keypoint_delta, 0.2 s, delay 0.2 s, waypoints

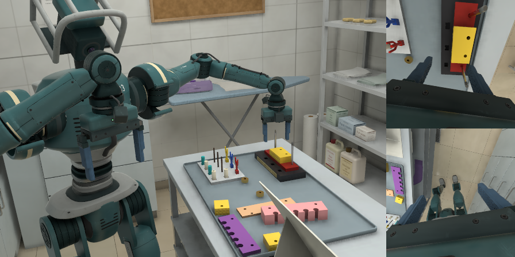R -186 344 776, 0 100 0, -75 0 -66, 110. L 290 576 1472, 0 100 0, 100 0 9, 75. Base. Camera 1573, -2 33 94, 100 6 0

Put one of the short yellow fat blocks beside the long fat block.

R500499500 L468485461498500479499500524 B500500500
